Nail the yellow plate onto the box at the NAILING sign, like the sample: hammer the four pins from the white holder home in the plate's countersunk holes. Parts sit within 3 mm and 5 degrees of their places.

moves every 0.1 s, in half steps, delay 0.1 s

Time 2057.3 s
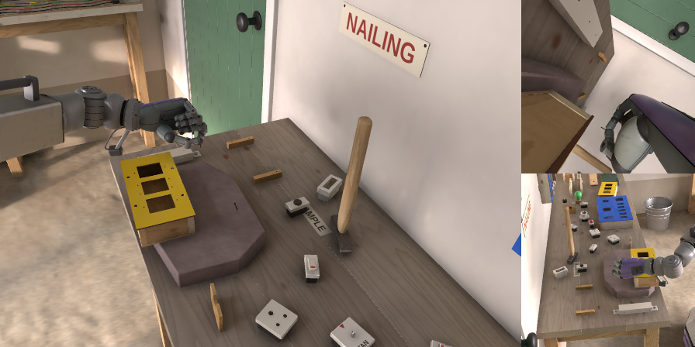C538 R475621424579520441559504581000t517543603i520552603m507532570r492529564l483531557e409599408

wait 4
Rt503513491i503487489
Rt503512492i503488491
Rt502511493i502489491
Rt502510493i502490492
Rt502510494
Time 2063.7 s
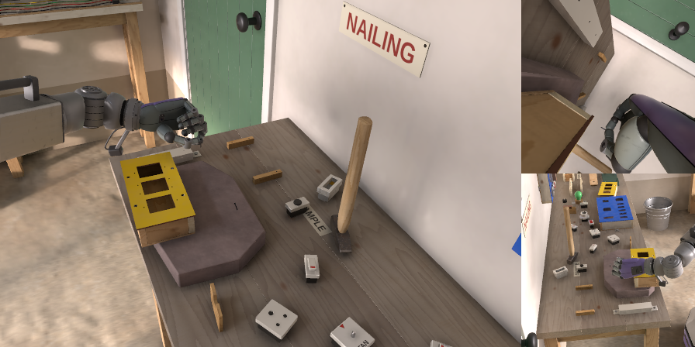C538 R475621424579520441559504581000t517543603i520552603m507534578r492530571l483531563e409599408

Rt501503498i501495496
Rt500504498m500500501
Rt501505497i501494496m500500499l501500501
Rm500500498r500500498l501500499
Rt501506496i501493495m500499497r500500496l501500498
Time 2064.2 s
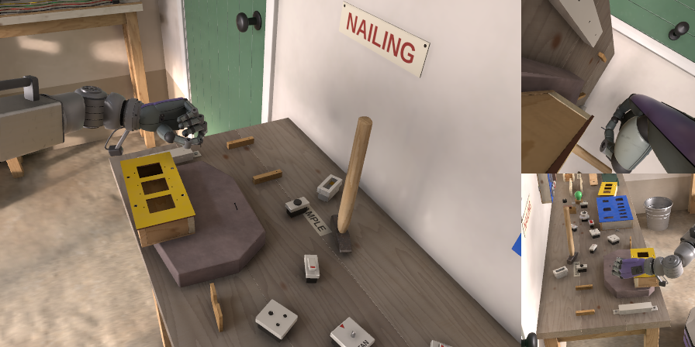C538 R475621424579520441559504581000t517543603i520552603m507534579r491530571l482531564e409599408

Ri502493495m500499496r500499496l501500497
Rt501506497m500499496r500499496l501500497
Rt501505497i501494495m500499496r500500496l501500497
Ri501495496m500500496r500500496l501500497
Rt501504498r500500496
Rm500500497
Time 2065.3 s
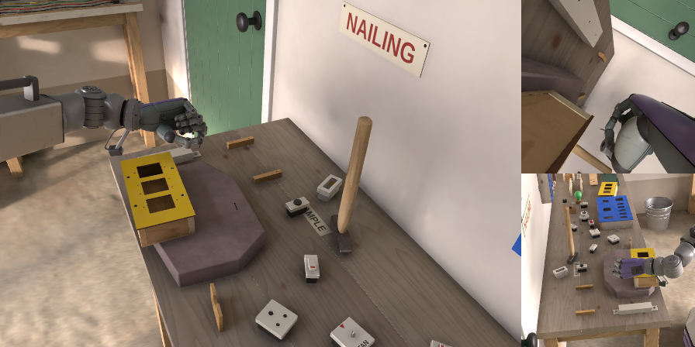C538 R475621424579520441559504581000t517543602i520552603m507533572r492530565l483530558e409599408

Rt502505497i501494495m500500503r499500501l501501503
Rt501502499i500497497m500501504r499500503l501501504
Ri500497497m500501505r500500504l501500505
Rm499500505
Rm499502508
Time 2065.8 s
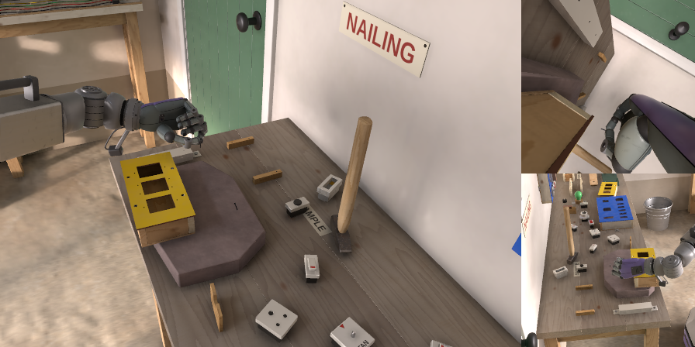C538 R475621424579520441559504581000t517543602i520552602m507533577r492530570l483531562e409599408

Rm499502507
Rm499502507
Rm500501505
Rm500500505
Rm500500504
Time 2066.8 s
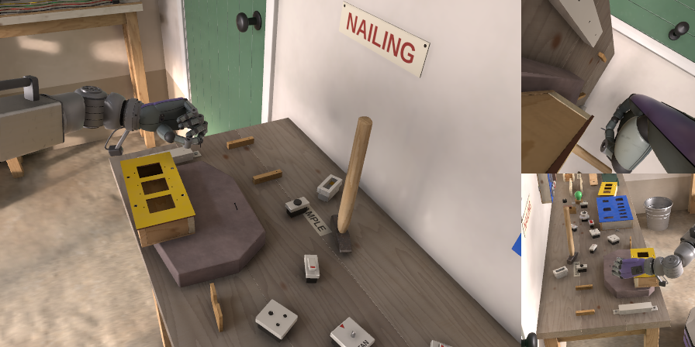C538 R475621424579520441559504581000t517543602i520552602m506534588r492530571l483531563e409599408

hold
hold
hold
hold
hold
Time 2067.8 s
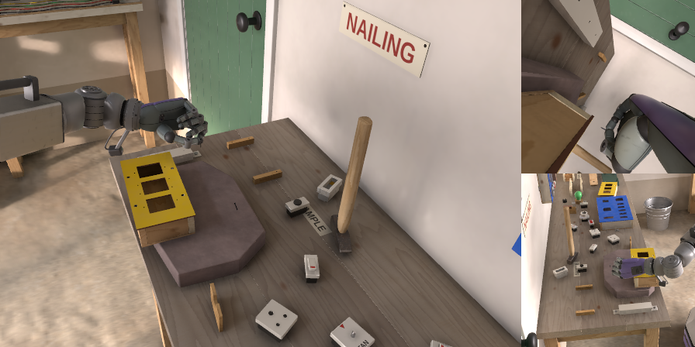C538 R475621424579520441559504581000t517543603i520552602m506534589r492530571l483531563e409599408

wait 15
Rm500501505
Rm499507509
Rm499507509
Rm499507509
Rm500508509
Rm500508509
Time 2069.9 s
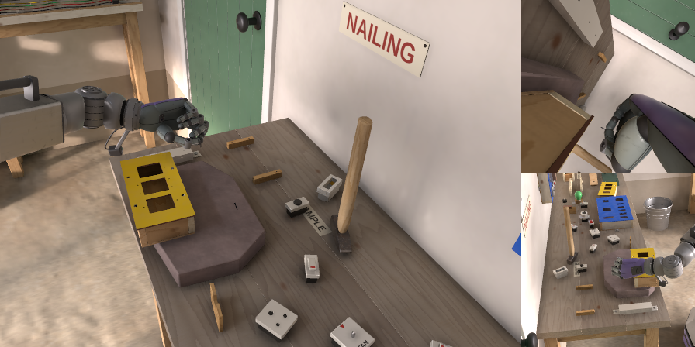C538 R475621424579520441559504581000t518543603i520552602m505538595r492530571l483531563e409599408

Rm500508508
Rm499509508
Rm499509508
Rm500509507
hold
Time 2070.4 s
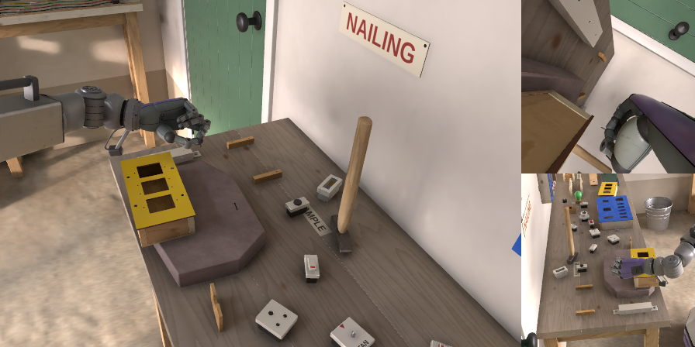C538 R475621424579520441559504581000t518543603i520552602m505549607r492530571l483531563e409599408

hold
Rm500494500
Rm500494500
Rm500494500
Rm500494500
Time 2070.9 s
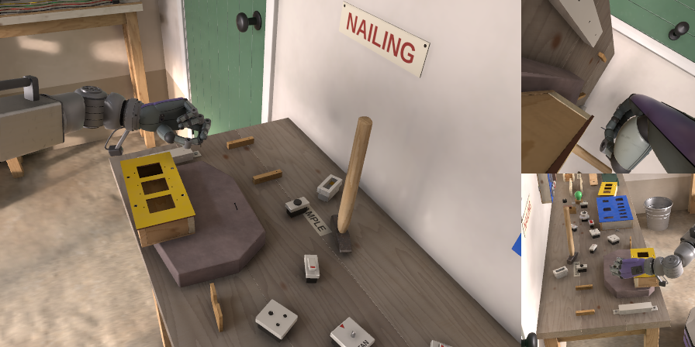C538 R475621424579520441559504581000t518543603i520552602m505551611r492530571l483531563e409599408

Rm500494500
Rm500494500
hold
hold
Rm500501503
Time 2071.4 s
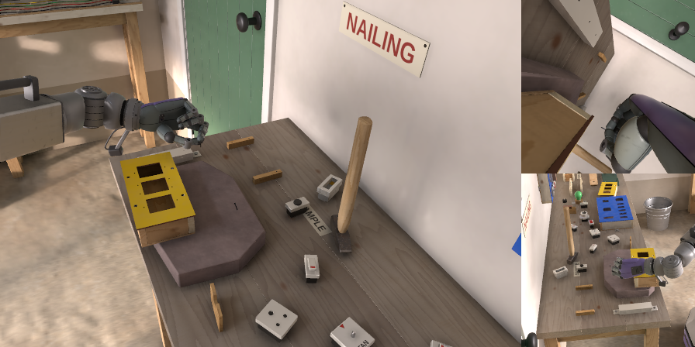C538 R475621424579520441559504581000t518543603i520552602m505541610r492530571l483531563e409599408

hold
Rm500503504
Rm499505505
Rm499505504
Rm500502501
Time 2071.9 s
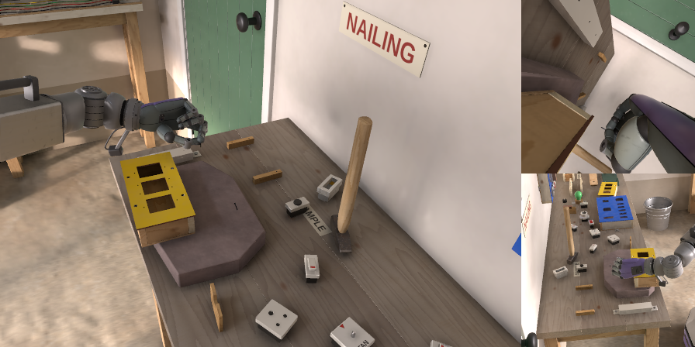C538 R475621424579520441559504581000t517543603i520552602m505543614r492530571l483531563e409599408

hold
hold
hold
hold
hold
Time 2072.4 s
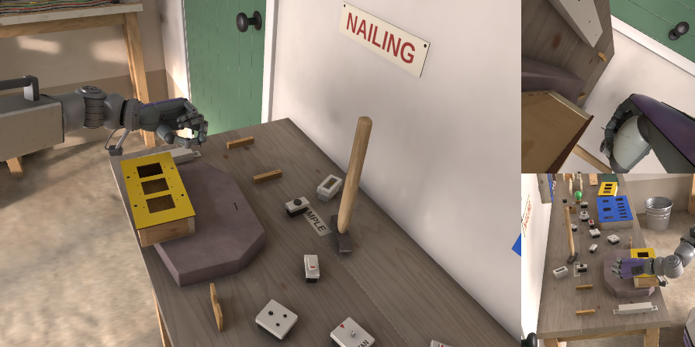C538 R475621424579520441559504581000t518543603i520552602m505545615r492530571l483531563e409599408

hold
hold
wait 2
Rm500496496
hold
Rm500495496
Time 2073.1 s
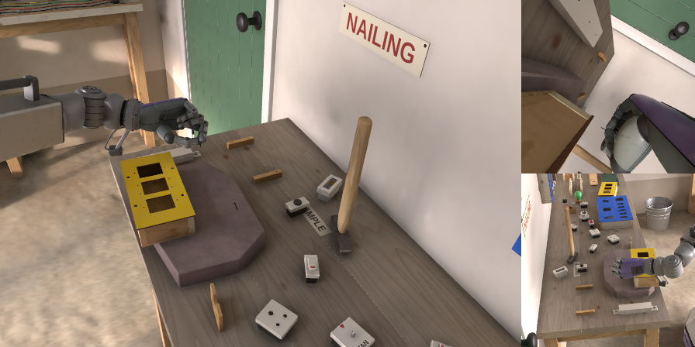C538 R475621424579520441559504581000t518543602i520552602m505545615r492530571l483531563e409599408

Rm500496495
Rm500497496
Rm501498497
hold
hold
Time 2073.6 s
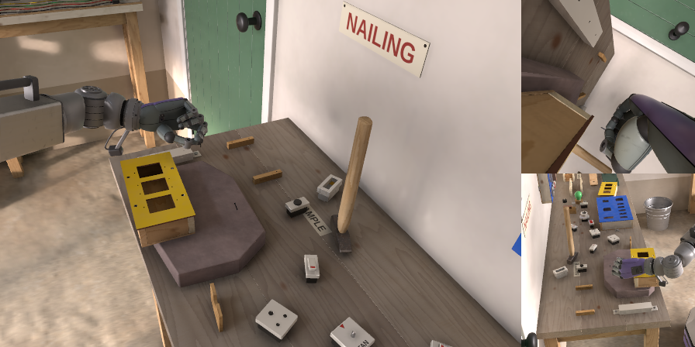C538 R475621424579520441559504581000t517543603i520552602m505538608r492530571l483531563e409599408

hold
Rm499503503l501498502
hold
Rl501499502
Rm500502502
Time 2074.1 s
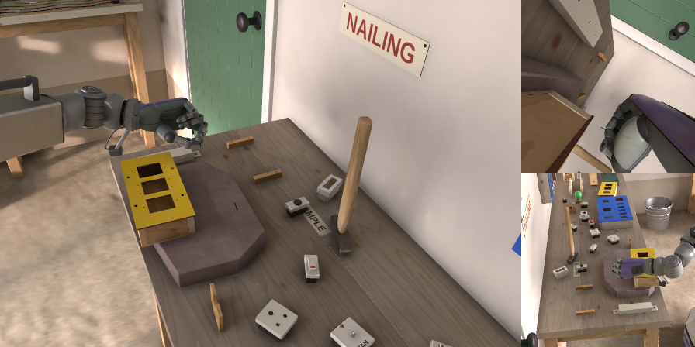C538 R475621424579520441559504581000t517543603i520552602m505540610r492530571l483529564e409599408

Rm500503503
Rm500503504
hold
hold
Rm500498498
hold
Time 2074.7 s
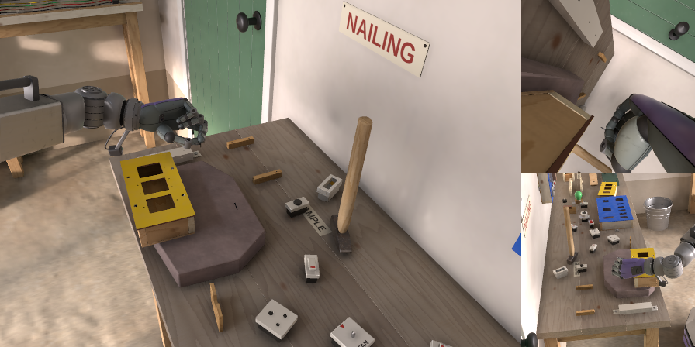C538 R475621424579520441559504581000t517543603i520552602m505543614r492530571l483529565e409599408

Rm500498497
Rm500498497
Rm500498496
hold
hold
Rm500502503
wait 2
Rm500501502
Rm500502502
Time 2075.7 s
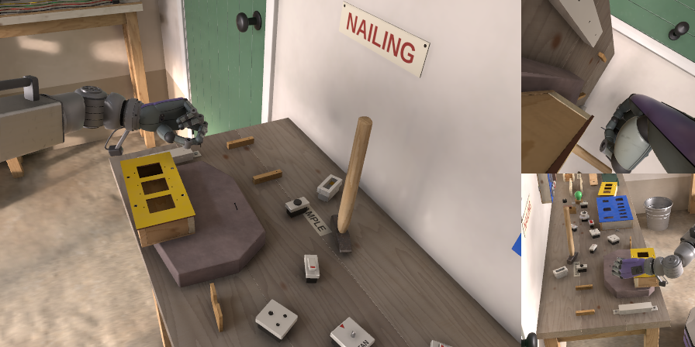C538 R475621424579520441559504581000t517543603i520552602m505541612r492530571l483529565e409599408

Rm500502502
hold
hold
Rm500502502
Rm500503502
Rm500503502
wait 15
Rm500496496
Rm501495495
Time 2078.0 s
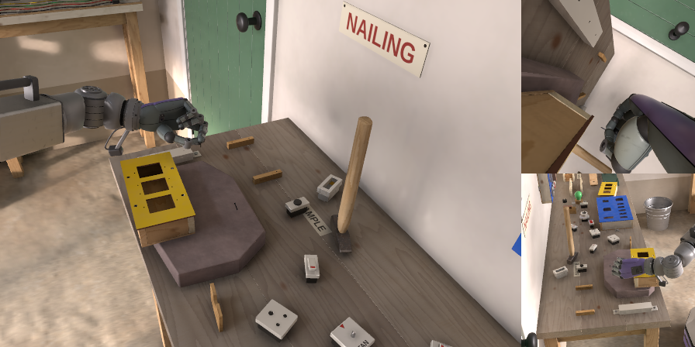C538 R475621424579520441559504581000t517543603i520552602m505543613r492530571l483529565e409599408

Rm501495495
Rm501497496
Rm500501500
Rm499503503
hold
hold
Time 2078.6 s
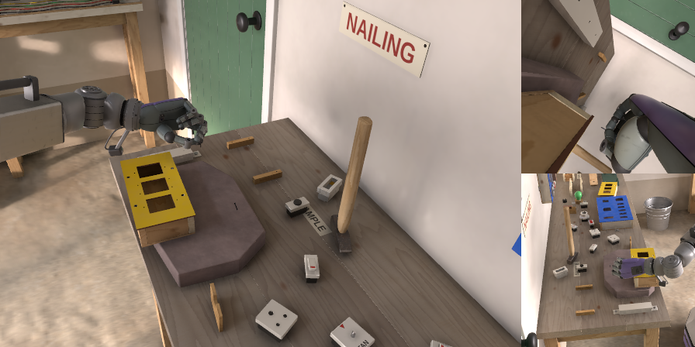C538 R475621424579520441559504581000t517543603i520552602m506539609r492530571l483529565e409599408

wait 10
Rm500501501
Rm500502502
hold
Rm500503502
hold
hold
hold
hold
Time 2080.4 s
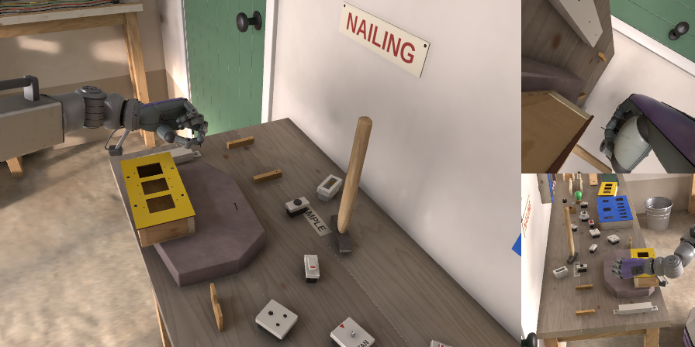C538 R475621424579520441559504581000t517543603i520552602m505543612r492530571l483529565e409599408

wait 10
R494496491501500498500
R487494484504500498500
R476490475505500496500
R468488469507500497500
R465488465507502497500
R465492465507502497500
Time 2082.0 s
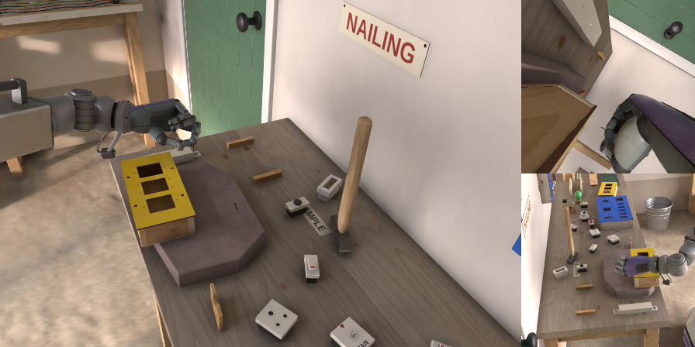C538 R470620420579520442559501581000t517543603i520552602m505543612r492530571l483529565e405599404

R468496469
R471498471501500498500
R478500476
R482500481
hold
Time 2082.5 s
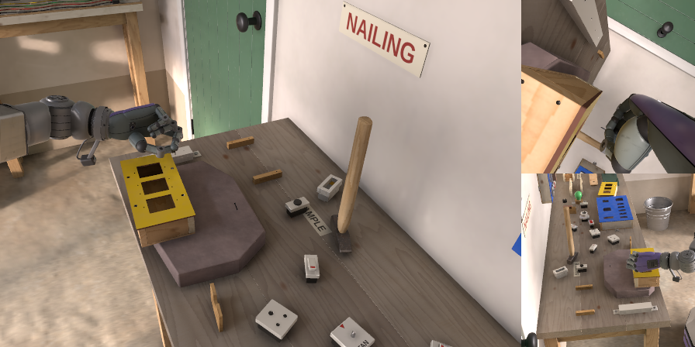C538 R463619413579520442559497581000t517543603i520552602m505543612r492530571l483529565e398598396

R496498495
hold
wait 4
R499506497
R499514497
R501518498
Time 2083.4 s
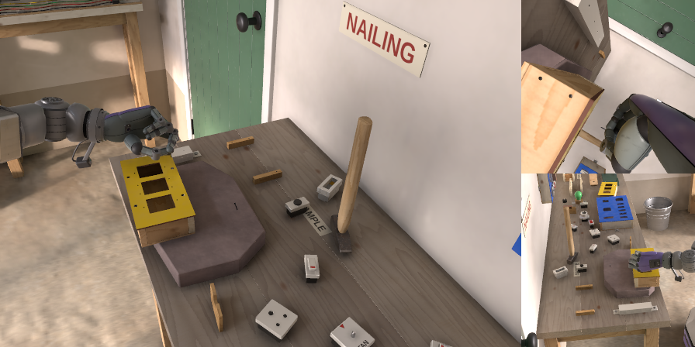C538 R461619412579520442560497580000t517543603i520552602m505543612r492530571l483529565e397599395

R501516498
R501510498
R499504497
hold
hold
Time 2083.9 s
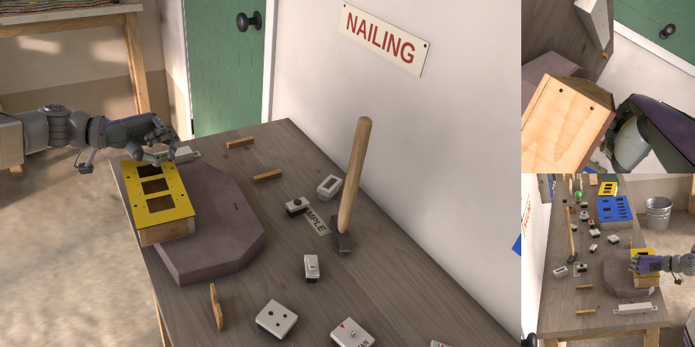C538 R462623412579520442559497580000t517543603i520552602m505543612r492530571l483529565e397602396

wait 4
R500498500
hold
hold
hold
R501522498
R501542498
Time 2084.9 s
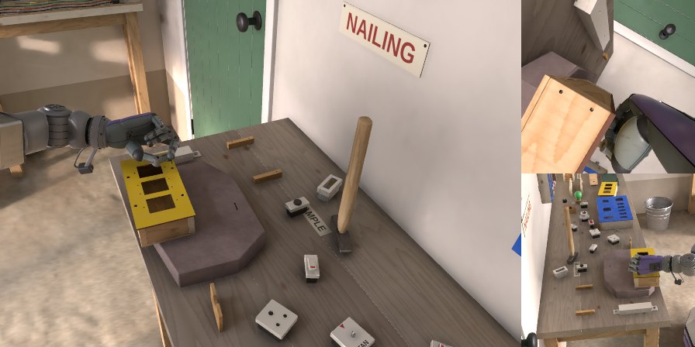C538 R462623412579520442559497580000t517543603i520552602m505543612r492530571l483529565e397602396

R501536498
R499516497m500497498
R499496497m500494496
R501488498500500500500m500492494
R501488498m501493493
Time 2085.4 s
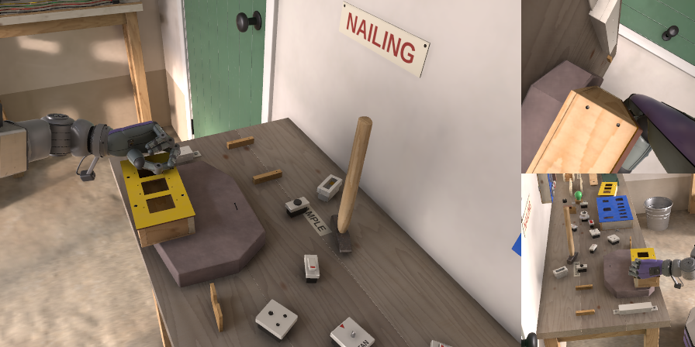C538 R461628412579520442559497580000t517542603i520552602m505541611r492530571l483529565e397606396

hold
Rm501500499
Rm500505504
R499498497m499509508
hold
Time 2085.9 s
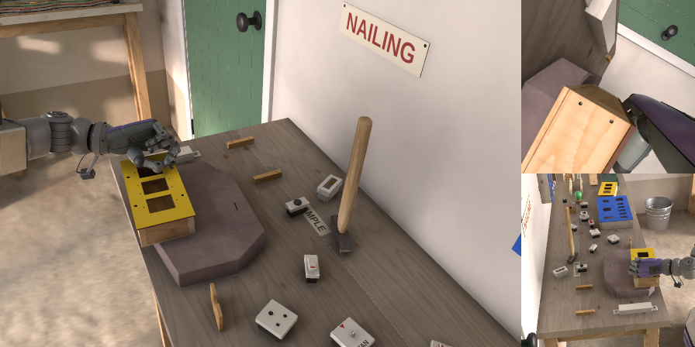C538 R462626412579520442559497580000t518543603i520551601m506539608r492530571l483529565e397605396

Rm499502502
Rm500498499
Rm500497498
hold
Rm500499499
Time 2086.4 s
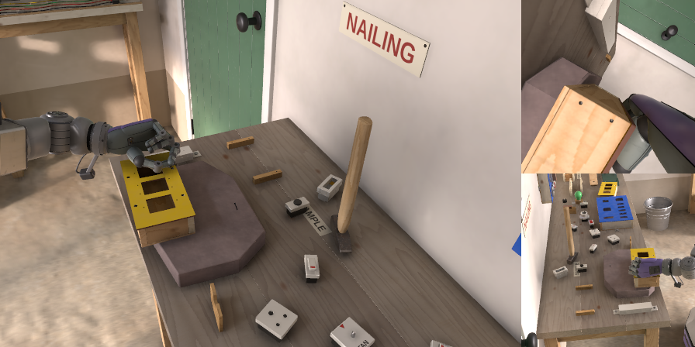C538 R462626412579520442559497580000t517542603i520551601m505542612r492530571l483529565e397605396

hold
Rm500498498
Rm500498497
hold
hold
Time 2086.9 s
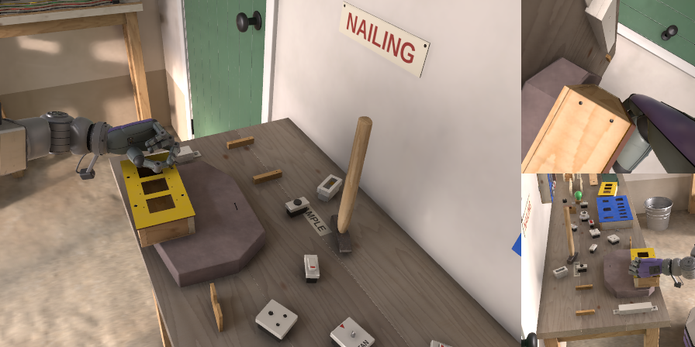C538 R462626412579520442559497580000t517541604i520552601m505541610r492530571l483529565e397605396

Rm500499500
Rm500500501
hold
Rm500501501
Rm500501501
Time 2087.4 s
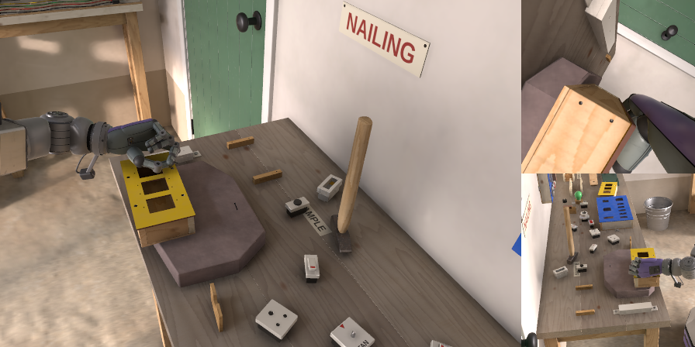C538 R462626412579520442559497580000t517541604i520551601m505541611r492530571l483529565e397605396

hold
hold
hold
R500494500
R499490502m500500499
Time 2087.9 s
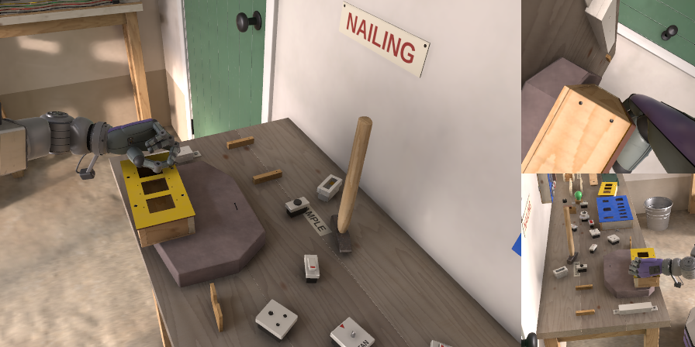C538 R462626412579520442559497580000t517541604i520552601m505541612r492530571l483529565e397605396

R504490505
R511492509
R520494513
R525496516
R527498518
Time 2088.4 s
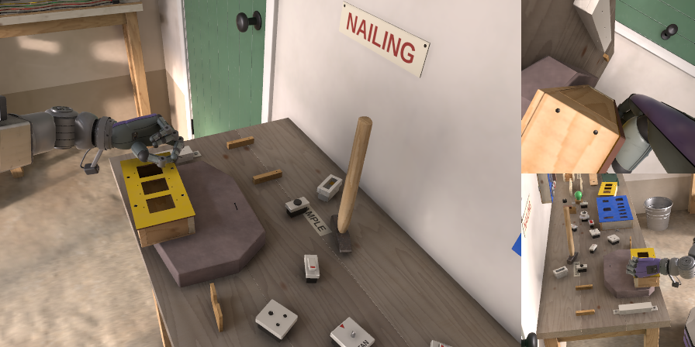C538 R464625414579520442560497580000t517541604i520552601m505541611r492530571l483529565e399604398

R527498518
R527498518
R527498518
R528498516502500501500
R527500513504500505500
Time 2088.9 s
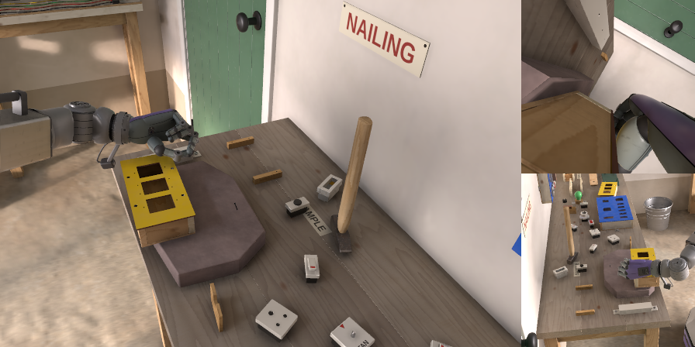C538 R471625419579520442560497580000t517541604i520552601m505541611r492530571l483529565e405604403

R523502508508500513500
R518504502515500524500
R513504499519500529500
R511506495521500533500
R510508492521500533500
